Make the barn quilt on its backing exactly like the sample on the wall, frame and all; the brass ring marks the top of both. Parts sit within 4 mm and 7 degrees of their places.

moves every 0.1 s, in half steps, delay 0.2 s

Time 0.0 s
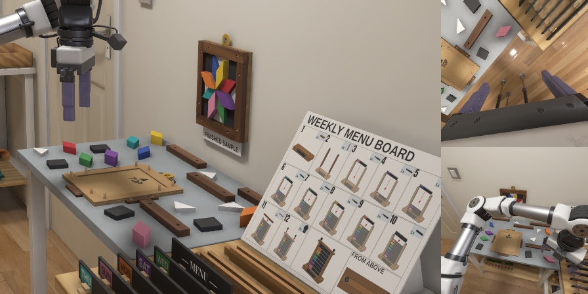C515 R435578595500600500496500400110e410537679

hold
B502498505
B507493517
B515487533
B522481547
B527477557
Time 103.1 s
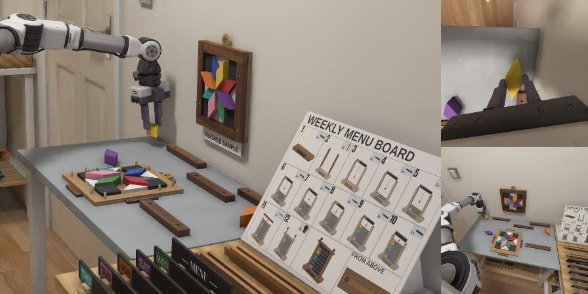C515 R453629777507600504573493568034e372557730

R506498374498570504500
R504500372499570503500
R504500372498572501500
R504500372497572502500
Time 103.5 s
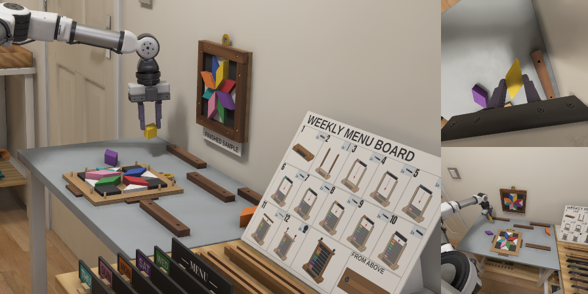C515 R454625752505600500597495524034e365552731

R504500372497570502500
R506500374497570499500
R506502374497570499500
R504504375497570499500
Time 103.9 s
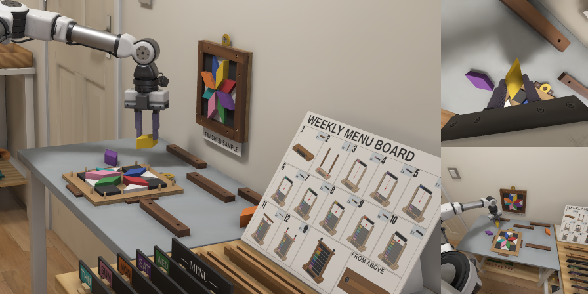C515 R455625724503600497596496472034e364550730

R504504380497568499500
R503510400496556498500
R501518422496544498500
R502524456497524499500
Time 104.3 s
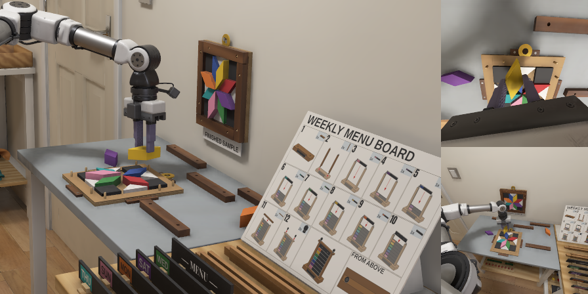C515 R456626697502600495568495427034e371551730

R502524484498508501500
R499514498
R498504501
hold
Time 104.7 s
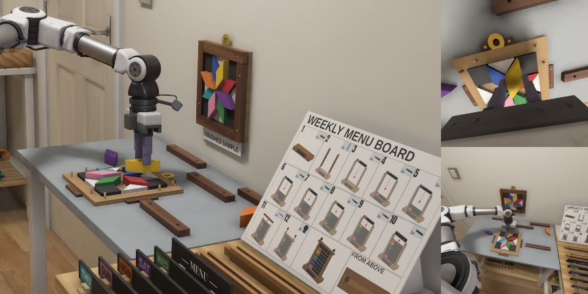C515 R456630686501600493551493415034e376554729

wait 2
R498502501
R498504501
R499508498
R500510500
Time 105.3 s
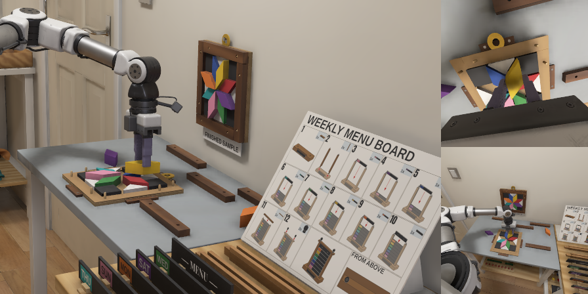C515 R456631686501600492552493415034e376554729

R500510500
R494506499
R490504499
R493504500
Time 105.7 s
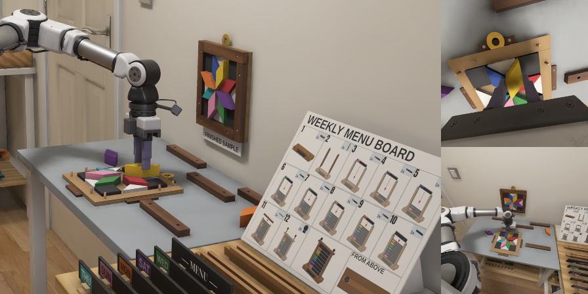C515 R456633686501600492552493415034e376555729

R497508499
R499510498
R502512499
R503512501
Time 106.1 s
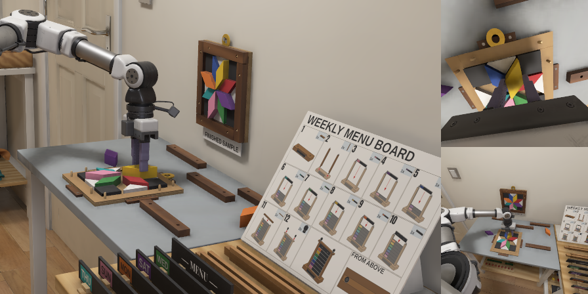C515 R454634686501600492552493415034e375556730

R503510501
R503508501
R500506500
hold
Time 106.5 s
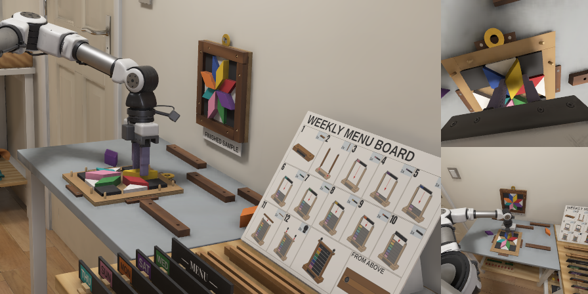C515 R455637686501600492552493415034e376557730

hold
R500500500
hold
hold
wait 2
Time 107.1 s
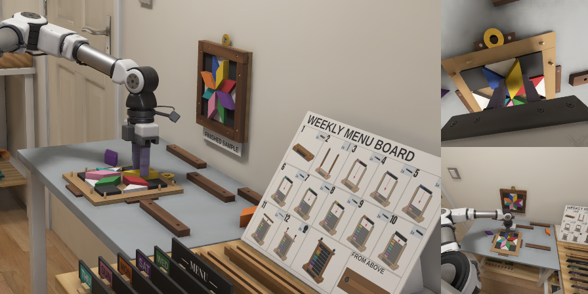C515 R455637686501600493552493415034e376557730

hold
R500502500500500500510
R500502500500500500506
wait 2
R501494502
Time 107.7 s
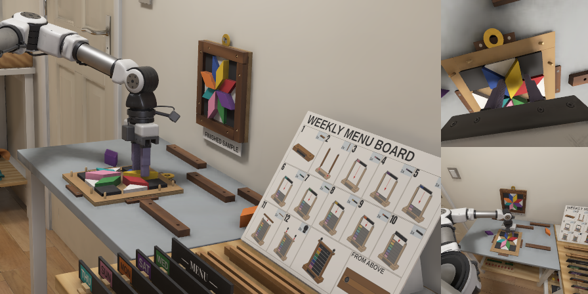C515 R455637686501600493551493415043e376557730

R501482502
R514470488500500500508
R544468461502498499500
R575474439503498501500
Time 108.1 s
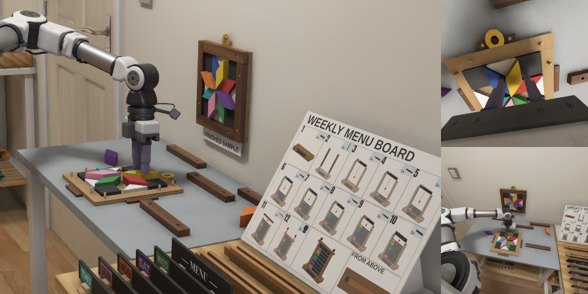C515 R455634686501600493552493415040e376556730

R589486427503498501500
R592496422503498501500
R594500421503498501500
R595500423504498499500
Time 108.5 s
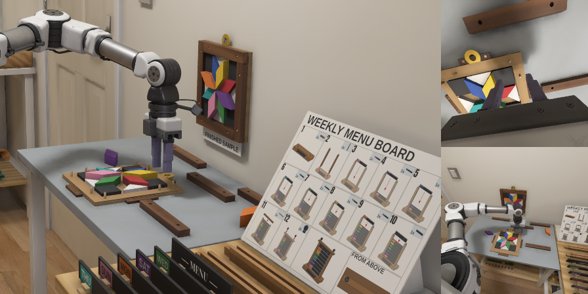C515 R472630673501600494553495415048e393554724

R594500424503496498500
R594500424503496498500
R595502423
R595502423504498499500
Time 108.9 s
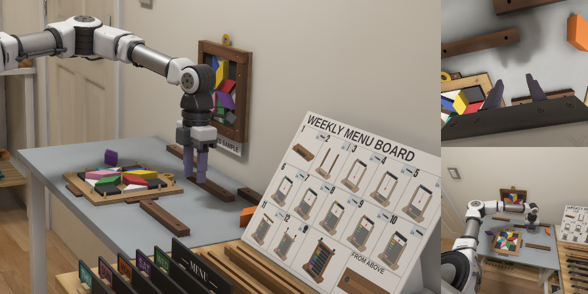C515 R490630658500600497555497416048e416556710

R592504425
R585506432503498498500
R571512444
R553518458502498499500
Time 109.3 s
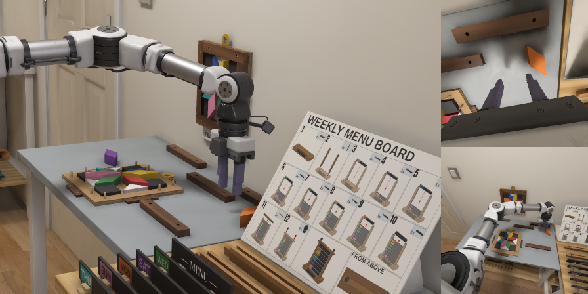C515 R510630641500600499556499417048e435559688

R531520477
R514516493
R506508501501500497500
hold
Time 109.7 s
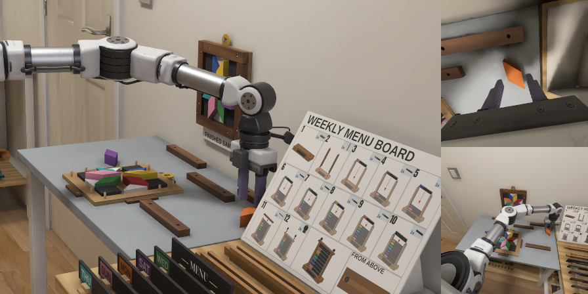C515 R522633631499600500557501418048e443563672

hold
R500512500
R498522501
R498524501
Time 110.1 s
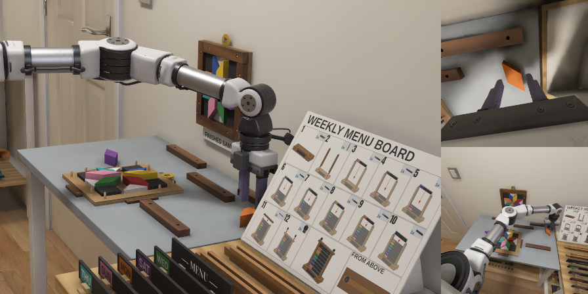C515 R523634631501600500557500418048e443563672

R501518502500500500479
R500510500
R500504500
hold
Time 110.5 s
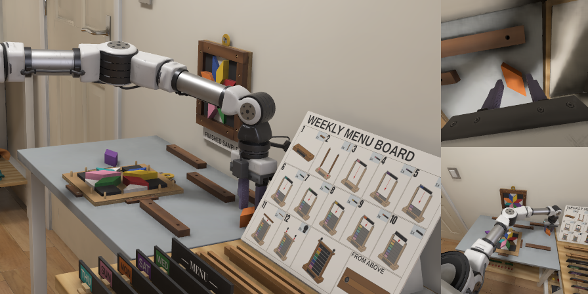C515 R523639632500600501557500418047e443566671

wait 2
R499498498500500500493
R499484498
R498464504500498500500
R474444522500492500500
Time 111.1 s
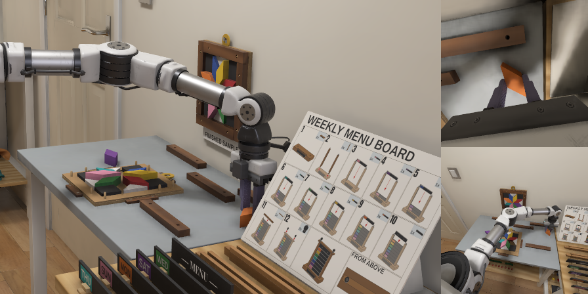C515 R522639631501600500557500418034e443566671

R448438544500486500500
R423454565498480501500
R406476576499476503500
R398492582499474503500
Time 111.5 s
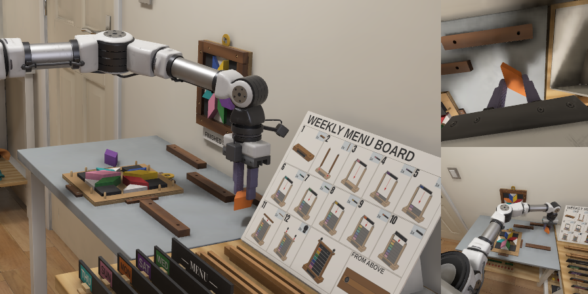C515 R517629636501600501562500421034e439559681

R398498584499474503500
R396502586499474503500
R396502583499474503500
R396500583499474503500
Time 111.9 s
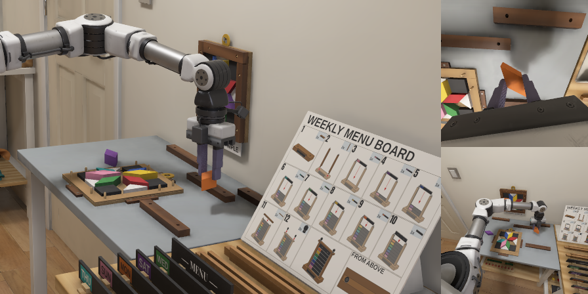C515 R496625653501600501575500434034e422553704

R398500584501474502500
R398500584501474502500
R398502584498474501500
R398502584498472501500
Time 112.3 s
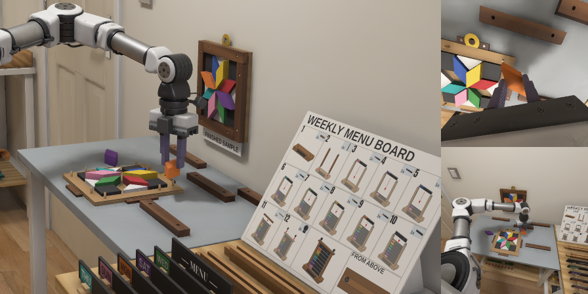C515 R473625671500600501586500450034e400549720

R403504581499474503500
R414510569501478502500
R431518555501482502500
R460524531
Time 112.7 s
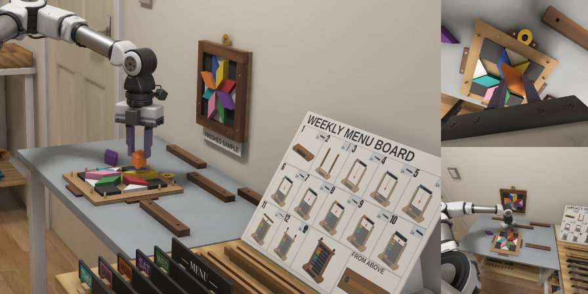C515 R454626687500600500594500466034e373546728

R486526512
R499518503
R500506500500498500500
hold
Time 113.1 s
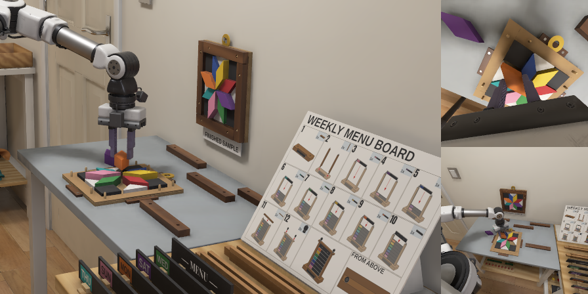C515 R442630696499600500597501475034e362547730

hold
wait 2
R498502501
R498508501
R498510501
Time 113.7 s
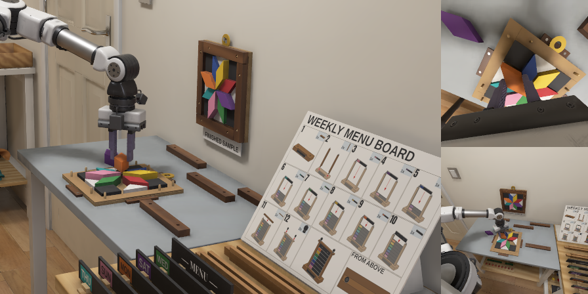C515 R442631697499600501597501476034e362547730

R500510500
R501506497
R501504494
R501508494
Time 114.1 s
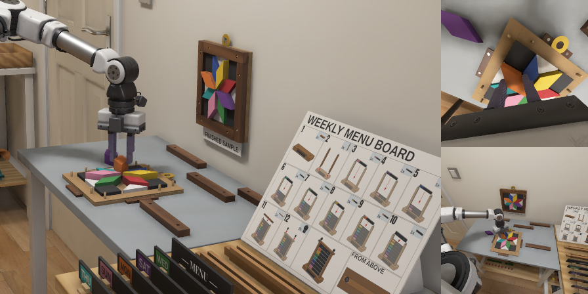C515 R441633697499600501597501476034e362548730

R501510497
R500510500
R500510500
R500512500
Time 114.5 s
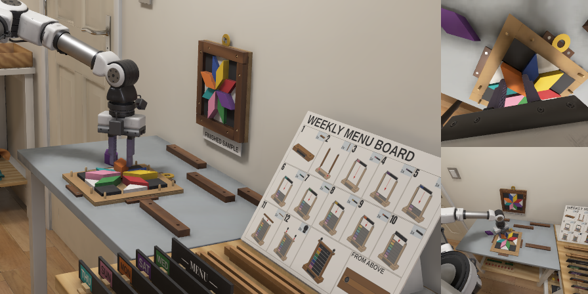C515 R442635696499600501597501476034e363549730

R500512500
R500508500500498500500
R500504500
R500500500500500500500
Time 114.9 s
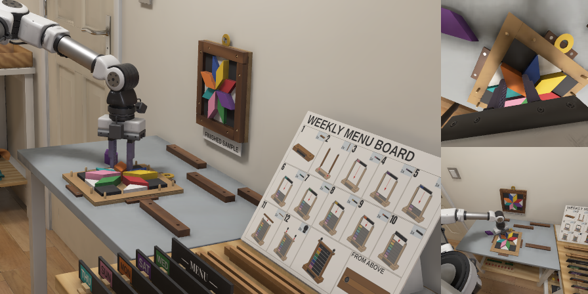C515 R442637696499600501597501476034e364550730

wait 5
R498500501500500500510
R498500501500500500506
R500500500
hold
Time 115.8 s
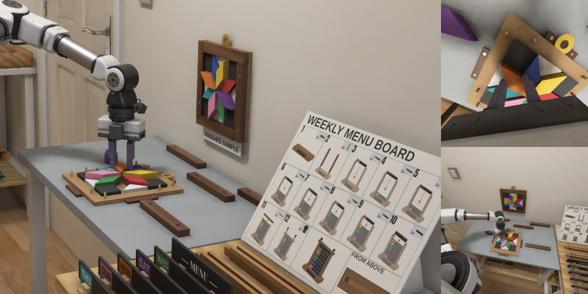C515 R442637696500600501597501477034e364550730

R500492500
R500478500
R494468521500496500508
R481466563500486500500
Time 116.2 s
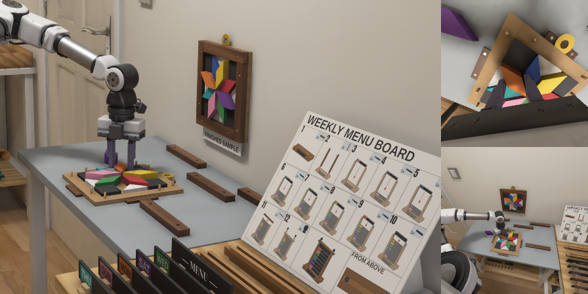C515 R441637696500600501597501477040e363550730

R469474597500478500500
R462488614499474498500
R463502611499474498500
R467512596500478500500
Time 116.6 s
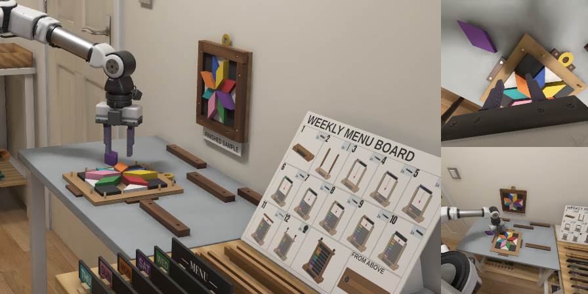C515 R438630708499600501599501486048e354546730

R477518570501484502500
R486522540502490499500
R495518518502496499500
R499508506
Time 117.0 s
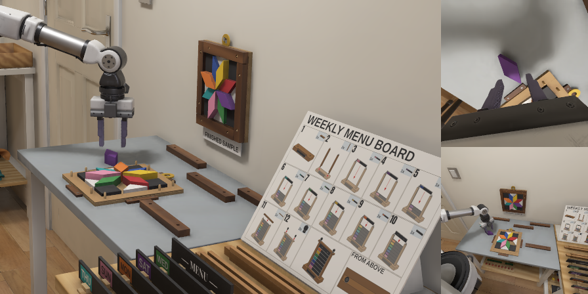C515 R431632729500600500600500502048e344548729

hold
hold
R498510501
R498520501
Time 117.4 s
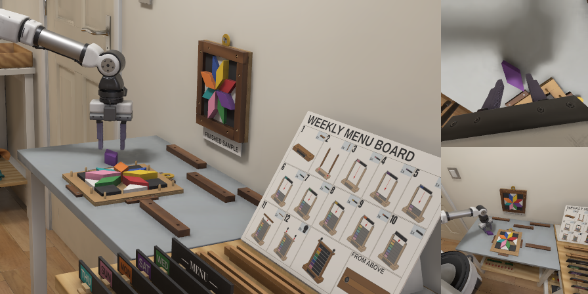C515 R430634731500600500600500504048e344549729

R497524499
R499520498500500500479
hold
hold
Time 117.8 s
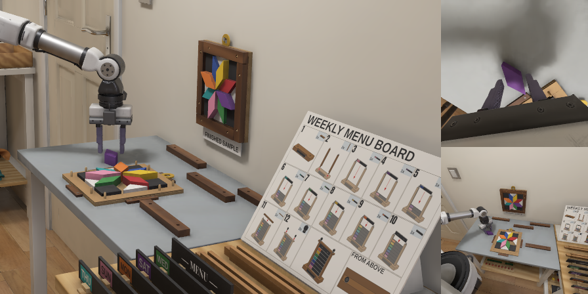C515 R429638731500600500600500504048e344551730

R500500500
hold
hold
R500498500
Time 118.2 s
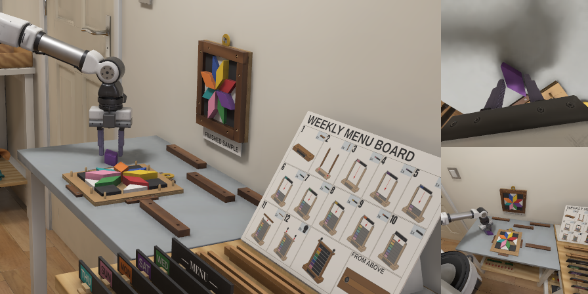C515 R429639731500600501600500504034e344551730

R500484500
R502466496500502500500
R508446468500506500500
R517436436500508500500
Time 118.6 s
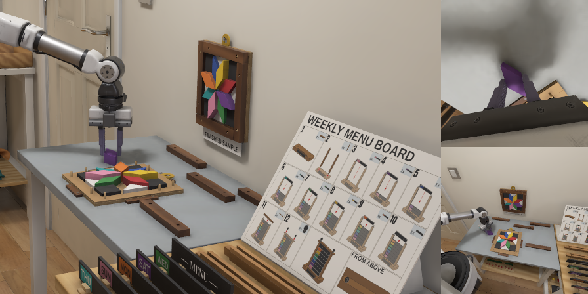C515 R429639731500600500600500504034e344551730

R526452406500512500500
R531478384498516501500
R533494375498518501500
R534498374500518500500
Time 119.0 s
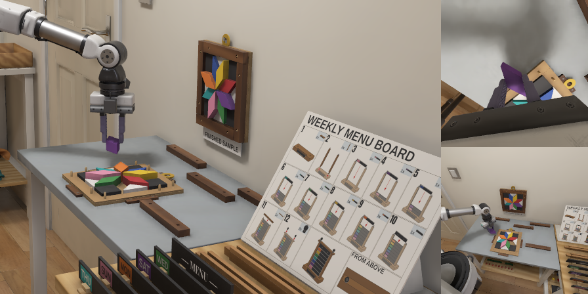C515 R433626718501600501600499498034e347544729

R534500374500518500500
R532502378500516500500
R526510394500514500500
R520518417500512500500
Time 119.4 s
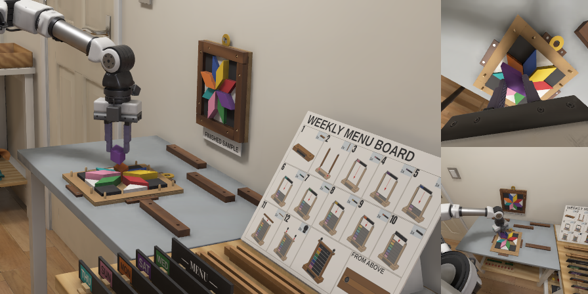C515 R441626691500600501599500484034e363542729

R512524453
R505524482497502499500
R501514497
hold
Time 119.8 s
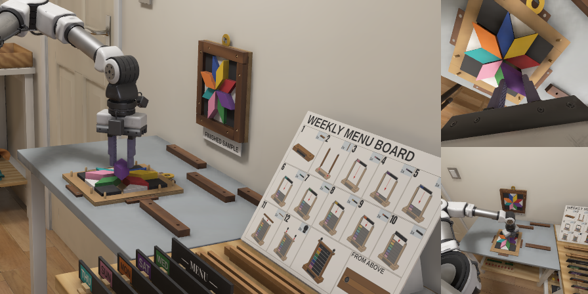C515 R445628673500600502597500476034e379543727

R501500502
hold
R500500500
hold
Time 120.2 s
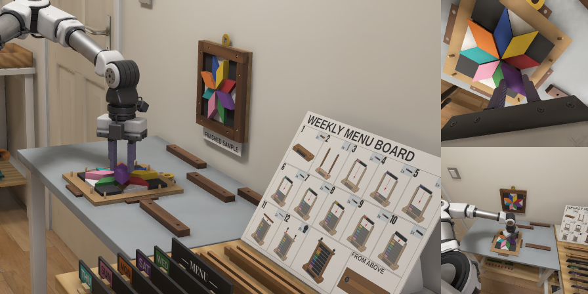C515 R445631673500600501597500476034e379545727

R500500500
hold
R500504500
R500508500
R500510500
R499510503
R499506506
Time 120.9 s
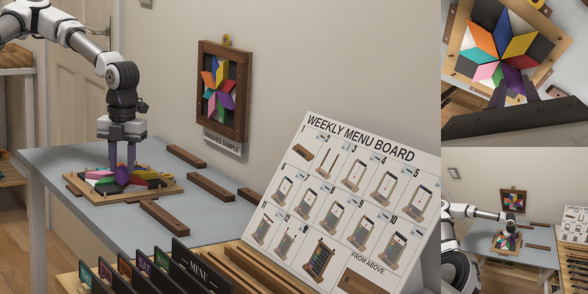C515 R445632672500600501597500476034e379545727

R499504506
R499508503
R500512500
R500512500
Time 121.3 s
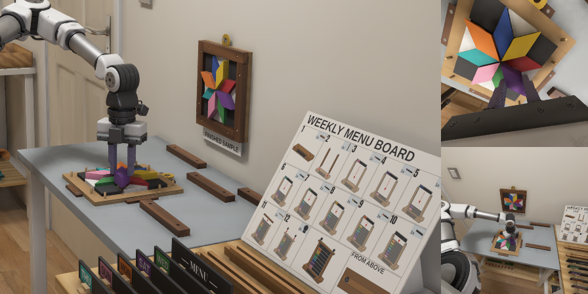C515 R445633673500600501597500476034e379546727

R501510497
R501510497
R499510498
R500508500
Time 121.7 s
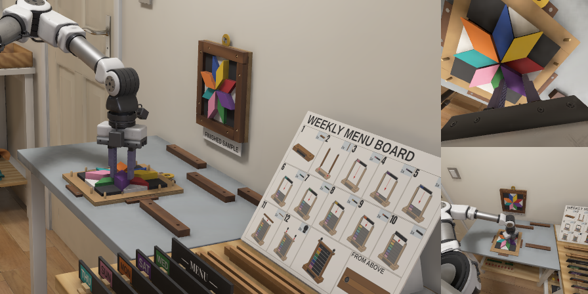C515 R445636673500600501597500476034e380548727

hold
hold
R500502500500500500510
R500502500500500500506
hold
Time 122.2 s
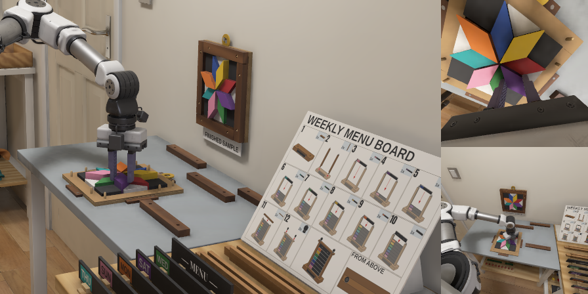C515 R445637673500600501597500476034e380548727

hold
hold
R500490500
R502476499
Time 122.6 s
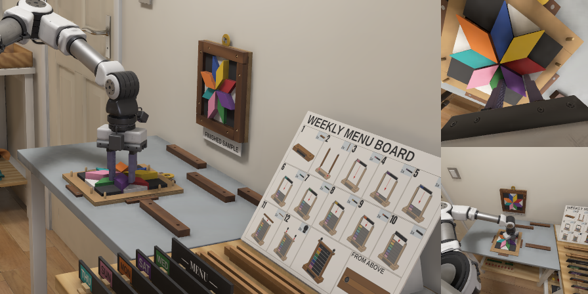C515 R445638673500600501597500476040e380549727

R527468504502490499500
R560466508500474500500
R590474513500462500500
R606486516500456500500
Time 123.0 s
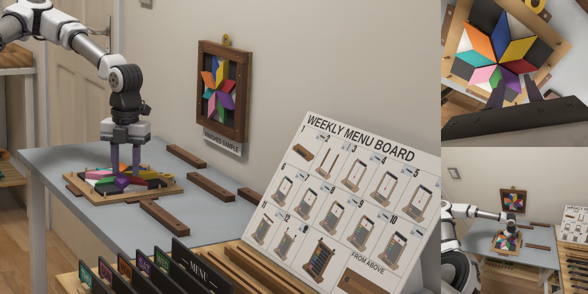C515 R449632674501600501598500482040e381546727

R616494517500454500500
R616500517500452500500
R614504516500452500500
R611506515502454499500
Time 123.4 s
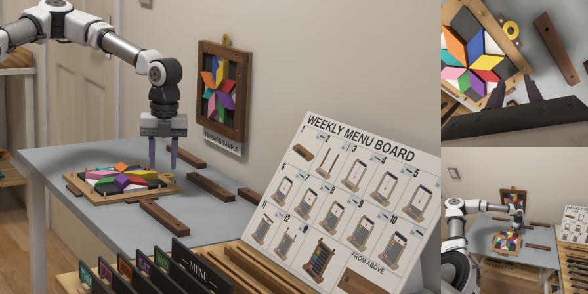C515 R473629677500600501599500515040e396547722

R596514515501460497500
R577522511501468497500
R549524509502480499500
R524524503502490499500
